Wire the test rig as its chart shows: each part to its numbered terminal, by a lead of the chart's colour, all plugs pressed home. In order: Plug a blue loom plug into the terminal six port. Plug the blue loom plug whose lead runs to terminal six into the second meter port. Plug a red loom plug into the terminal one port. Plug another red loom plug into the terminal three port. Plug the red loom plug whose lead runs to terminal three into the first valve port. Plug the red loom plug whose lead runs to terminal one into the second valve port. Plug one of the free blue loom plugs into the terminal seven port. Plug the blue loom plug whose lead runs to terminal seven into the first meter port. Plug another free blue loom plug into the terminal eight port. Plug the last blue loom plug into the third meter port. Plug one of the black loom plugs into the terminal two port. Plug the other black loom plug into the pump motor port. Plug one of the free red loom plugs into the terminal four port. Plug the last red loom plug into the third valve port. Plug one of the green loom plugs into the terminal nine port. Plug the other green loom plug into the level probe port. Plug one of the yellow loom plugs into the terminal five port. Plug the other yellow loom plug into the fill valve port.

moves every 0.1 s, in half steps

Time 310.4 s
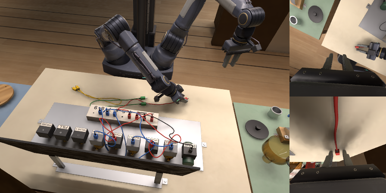C549 R560694417567571523468500595024e470604440 L600637421500600501403500475031e574572494

hold
hold
hold
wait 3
R497488500498498504500
R493474498497496508500
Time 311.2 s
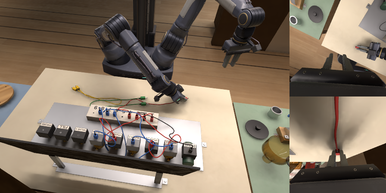C549 R560693417565572523467500595013e471603440 L600638421500600501403500475031e574572494

R486452494494494517500
R476438487489490524500
R464420476486484532500
R449410466483480538500
R435406457480478543500
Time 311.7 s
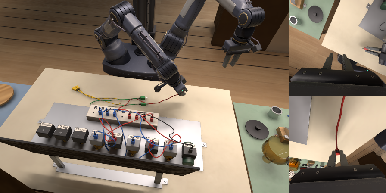C549 R551675411543588520456501590013e476594451 L600637421500600501403500475031e574572494

R422404449477476546500
R417404446475476546500
R415406445472476546500
R415408445469476543500
R414406444468476541500
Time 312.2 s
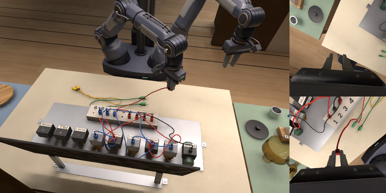C549 R530651397503600501438501579013e480591457 L600638421500600501403500475031e574572494

R413406445466476540500
R413406445466476540500
R414408444465476539500
R413408442462476536500
R410416439464476531500
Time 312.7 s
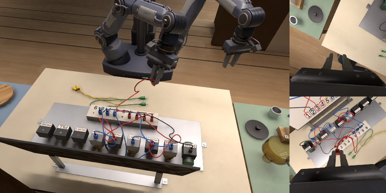C549 R509628382475592469423501564013e480587463 L600638421500600501403500475031e574572494

R403424438465478527500
R397442432470480523500
R396460430475484518500
R391476424481486512500
R388486421486486508500
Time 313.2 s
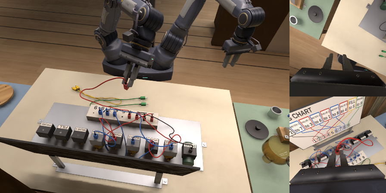C549 R482616363468577445414500551013e470580466 L600637421500600501403500475031e574572494

R385490421487486507500
R386492423487486507500
R390500430487488507500
R393512436489490505500
R408538457490492504500
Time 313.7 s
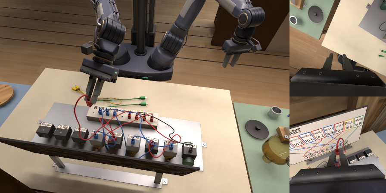C549 R455617344470570435409500542013e456580459 L600637421500600501403500475031e574572494

R424564478493494501500
R439592502497496500500
R450612517501498499500
R458624526
R460624527504500499500
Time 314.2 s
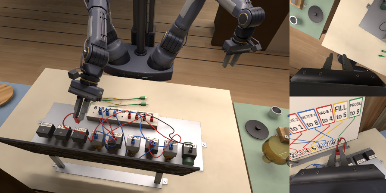C549 R442640345471569433408500539013e451580459 L600637421500600501403500475031e574572494

R461622528
R462612527503500497500
R468596524
R475572518501500499500
R484548512
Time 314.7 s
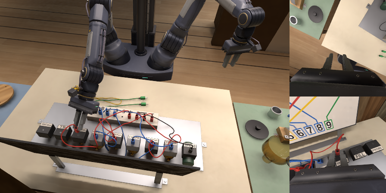C549 R433669350472571435408500539013e454583454 L600637421500600501403500475031e574572494

R490526510
R494512505
R496504504
R497502503
hold
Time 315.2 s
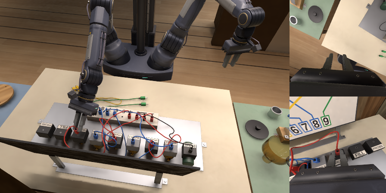C549 R432672351472571435408500539013e455585453 L600637421500600501403500475031e574572494

hold
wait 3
R499502501
R497506500
R496508498
R497510500
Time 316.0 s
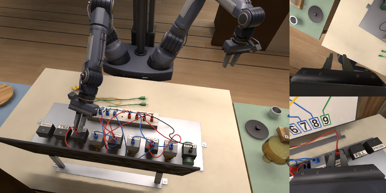C549 R432673351472571435408500539013e455585452 L600637421500600501403500475031e574572494

R499510501
R500510503
R497512503
R497514503
R497518503
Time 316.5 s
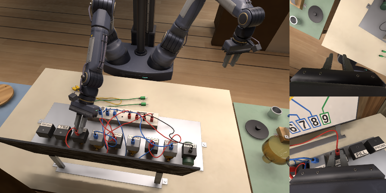C549 R432675351472570434408501539013e457586451 L600637421500600501403500475031e574571494

R497520503
R497524503
R497528503
R497524503
R497530503
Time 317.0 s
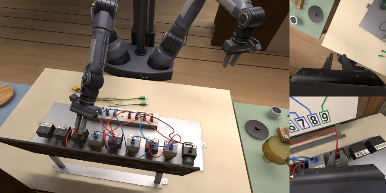C549 R432676351472569434408501539013e459588450 L600637422500600501403500475031e574571494

R497534503
R497502500501500499500
R497502500504500499500
hold
hold
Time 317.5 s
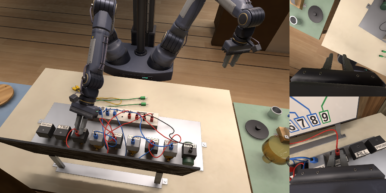C549 R432676351472570434408500539013e458587451 L600638421500600501403500475031e574572494

hold
hold
R499498501
hold
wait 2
R499498501500500500518
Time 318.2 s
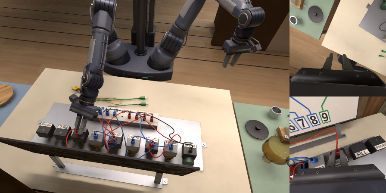C549 R432676351472570434408500539013e458587451 L600637421500600501403500475031e574572494

hold
hold
hold
hold
R500492508504500499500 L487504501503506500500
R501480518507500496500 L473510501506514500500
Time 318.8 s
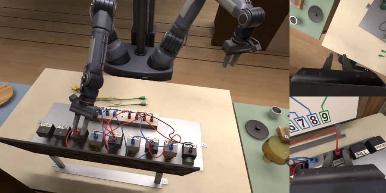C549 R432676351472570434408500539031e457587451 L600637421500600501403500475031e574572494

R495458532511500495500 L448520497510526502500
R490442548516500493500 L424530495516538502500
R478428564517500492500 L401540491523550501500
R466422578522500491500 L389546489526556498500
R453424590523498489500 L380550486527560497500
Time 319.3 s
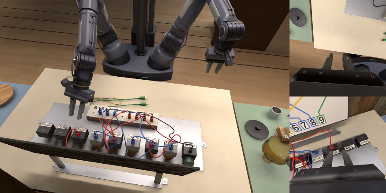C549 R428661364477580445408500539031e439576465 L580647419503599517401501512031e571571485

R443436600526498489500 L379550488526562495500
R436450607526498489500 L377550486524562491500
R436460610527498488500 L380550486522562488500
R433466612529498490500 L379552485522562485500
R433468615529498490500 L377552483520562484500
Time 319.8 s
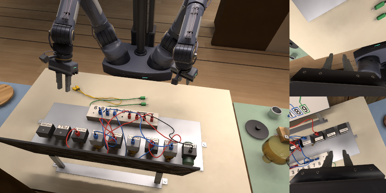C549 R413648391486592465407500537031e422571486 L548660414526591531422501563031e557572462

R434472614529498490500 L380550483518560481500
R431470617529498490500 L377552483516562479500
R433472612529498490500 L380554483512562478500e375542439
R434470614529498490500 L380556483511564476500e367552452
R440474603527498491500 L394552487506556478500e379552468
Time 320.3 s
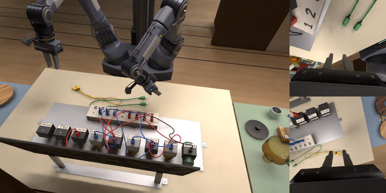C549 R397641416495599485406500535031e416570502 L520672410555580522462500592031e527582444

R448476593524498491500 L410550489505550482500e395552478
R462482568519498494500 L439538491502536487500
R476488547513498496500 L465526495500524492500
R488492525 L484512498499512496500
L493506501499506499500
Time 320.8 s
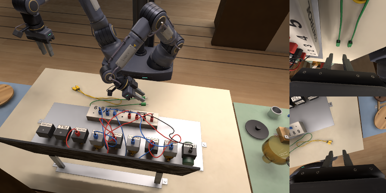C549 R386637434501600501406501533031e415571506 L502682408571571503496500600031e510591441

R500498503501502501500 L497502500
hold
L500500500500500500500
hold
hold
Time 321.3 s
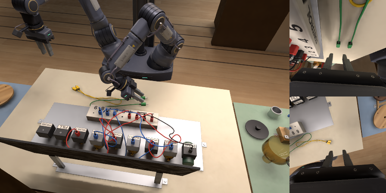C549 R386637434500600501406500534031e415571506 L501683407571571502497500600031e509591441

L504498502
hold
hold
R504498502
R507498502 L506500500
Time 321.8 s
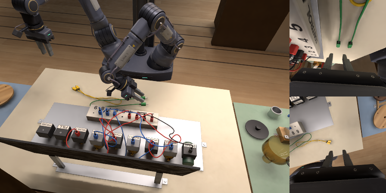C549 R386637434500600501406500534031e415571506 L502683407571571502497500600031e509591441

L507500502
hold
R503498503
hold
L501500501
L501510501
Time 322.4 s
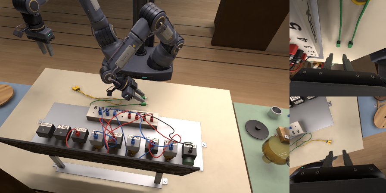C549 R387637434500600501406500534031e415571506 L502683407571571502497500600031e509591441

L503524500
L504540502500502500500
L504550502
L501542501
L501528501
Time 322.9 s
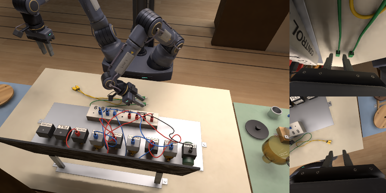C549 R387637434500600501406500534031e415571506 L502693407571570502498500600031e506596438

L501512501
hold
hold
L501498501500500503469
hold
hold
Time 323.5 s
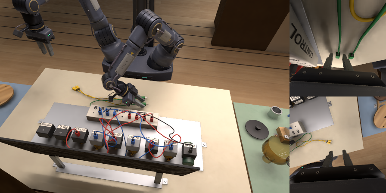C549 R387637434500600501406500534031e415571506 L502694407570571501498500600028e506596438

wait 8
L501500501
hold
hold
L499488501500498503500
L494474503500492508500
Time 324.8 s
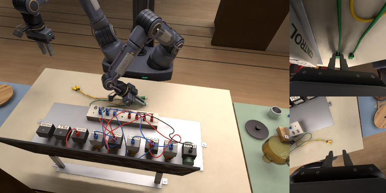C549 R387637434500600501406500534031e415571506 L502694407570571502498500600013e506596438

L484456507499482517500
L476446512498472524500
L456440517495462532500
L441442519490454536500
L427452525486450538500
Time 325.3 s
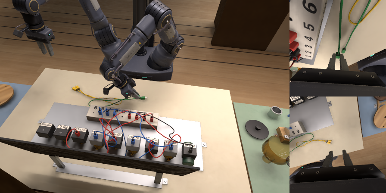C549 R387637434500600501406500534031e415571506 L493681410549586515471501596013e516587442

L416462527483448538500
L411468528480446538500
L407468527478442537500
L407470521472442534500
L409476511468444530500
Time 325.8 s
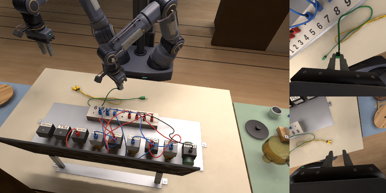C549 R387637434500600501406500534031e415571506 L472673416515598513432501574013e520580450

L412484497465444527500
L417490482462444524500
L428492461460448521500
L439492444454450518500
L453492429449454515500
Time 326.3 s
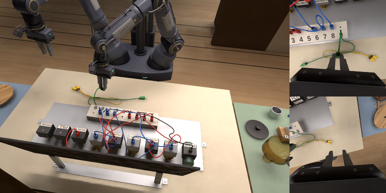C549 R387637434500600501406500534031e415571506 L449670409494597478404501529013e511578462

L464490421444456511500
L474498420446460507500
L477508423449464504500
L484520439456472500500
L489528453465478497500
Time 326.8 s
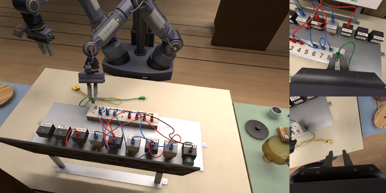C549 R387637434500600501406500534031e415571506 L441671390503578438400500495013e490587474

L495528472477486496500
L500522486489494500500
L503512494494498500500
L504506499
L501504501499500499500
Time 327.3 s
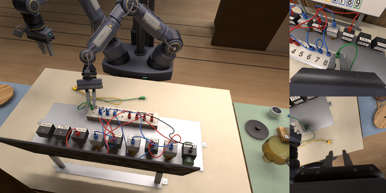C549 R387637434500600501406500534031e415571506 L440676386508571430401500488013e481595478

hold
hold
L503498500
hold
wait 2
L501500501
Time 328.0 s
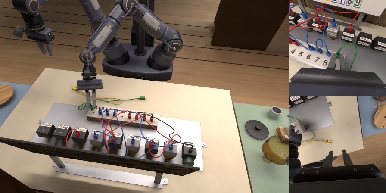C549 R387637434500600501406500534031e415571506 L440676386509571430401500488013e481595478

L503506500
L504510499
L504510499
L503510500
L503510500
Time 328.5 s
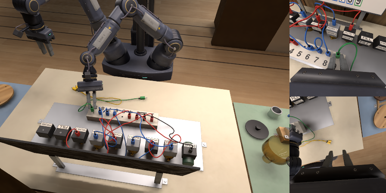C549 R387637434500600501406500534031e415571506 L441678385508571430401500488013e480596477

L503510500
L501510501
L501512501
L501514501
L501516501
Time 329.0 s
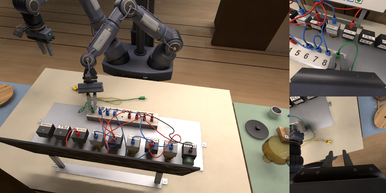C549 R387637434500600501406500534031e415571506 L441681385509570429401501488013e478598477

L501516501
L501520501
L503522500
L503524500
L503524500
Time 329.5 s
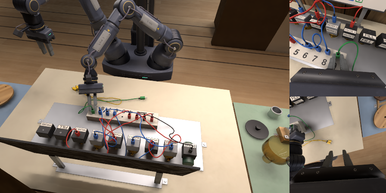C549 R387637435500600501406500534031e415571506 L441683385509569428401500488013e477599478

L503528500
L503534500
L501500499503500500500
hold
hold
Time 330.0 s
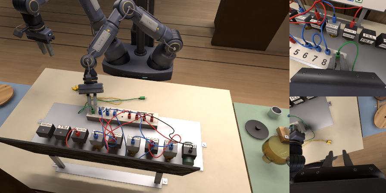C549 R387637434500600501406500534031e415571506 L441683385509569429401501488013e477599478

hold
hold
hold
L501498501
hold
hold
hold
L501498501500500500518
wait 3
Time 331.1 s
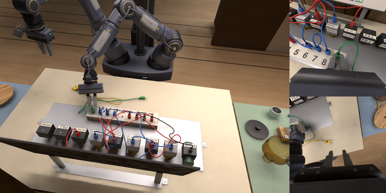C549 R387637434500600501406500534031e415571506 L441683385509570429401501488013e477599478

hold
hold
R507500502 L503496503501500501500
R520504501503504500500 L504486510504500502500
R538512497506510497500 L509472516510502502500
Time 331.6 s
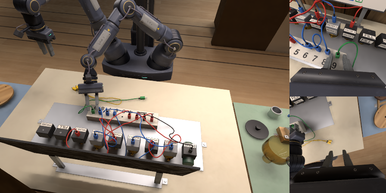C549 R388637434501600502406500535031e415571506 L441682386509571430401500488031e478598478

R564522492510516496500 L522454521513502502500
R588530489513522493500 L539438521516502502500
R611538487519528491500 L560422523518502502500
R624542486519532488500 L580418521521504502500
R628544484520534486500 L599426514521504502500
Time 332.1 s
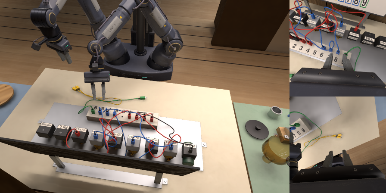C549 R411646431509599514416500554031e417570498 L452666391506580440400500491031e497581475

R628544484519534485500 L610436512520506501500
R628546484517534484500 L619446509520506501500
R629546483516534482500 L623456511523508501500
R629546483515534481500 L628464511523508501500
R628546481513534482500 L631470511523508501500
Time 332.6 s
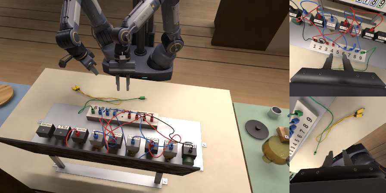C549 R440657427526594524433499574031e423571483 L478654394501589455400500497031e529569473

R624544483512534481500 L628474511524508499500
R626546483511536479500 L631474511524508499500
R624544483509534478500 L627474510523508498500
R625546481508534476500e534516449 L630474513523508498500
R622548481506536475500 L628474511523508498500
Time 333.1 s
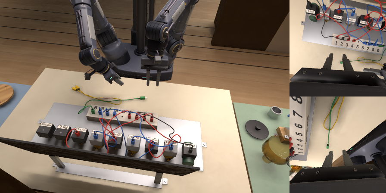C549 R476670422551583523461499592031e431574470 L515646396498597475400500505031e554568476

R615550482505536476500 L630472510523508498500
R600550483504534477500 L630472510524508497500
R577542485502528482500 L621474509523508498500
R551532490500520486500 L610476509520506498500
R528518495499512493500 L589482507516506496500
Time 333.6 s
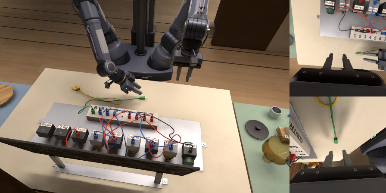C549 R499682419568572511485499599031e436580459 L546640399498600495401498512031e563569478

R513508496499506496500 L562486508513504496500
R507504499499504496500 L538492505509502497500
L517494503
R500500500
hold
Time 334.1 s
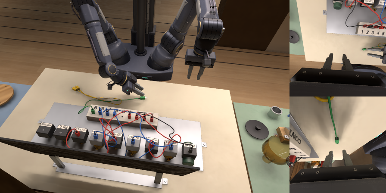C549 R501683418570571508488500599031e435581457 L556638400499600501401499514031e563570477

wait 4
R497498503 L496498501
R496500504
hold
hold
hold
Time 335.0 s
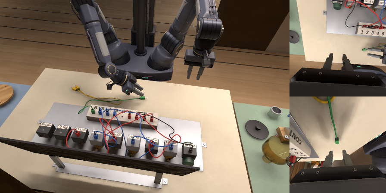C549 R501683418570571508488500599031e435581457 L555638400499600501401499514031e563570476

R499510501
R499524501499498501500
R497540503
R498548504500498503500
R498540504
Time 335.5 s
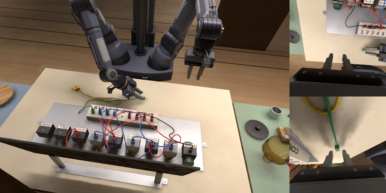C549 R500692418569572509487500599031e436585452 L555638399499600501401499514031e563570476

R499526501
R499510501
hold
hold
R500500503500500500469
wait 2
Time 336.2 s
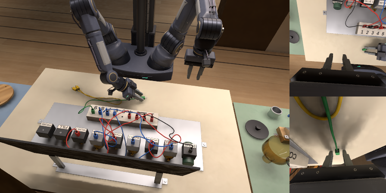C549 R500694418569572509487500599031e436587450 L555638400499600501401499514031e563570476

R499498501
hold
hold
hold
hold
R497488500498498504500
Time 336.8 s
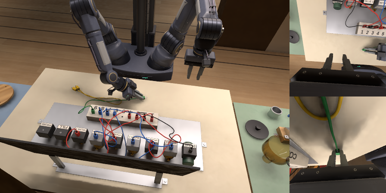C549 R500694418569572509487500599013e436587450 L555638399499600501401499514031e563570476

R494474497497496508500
R489452491495494518500
R481436488495490527500
R470416476493486537500
R456404467492482544500
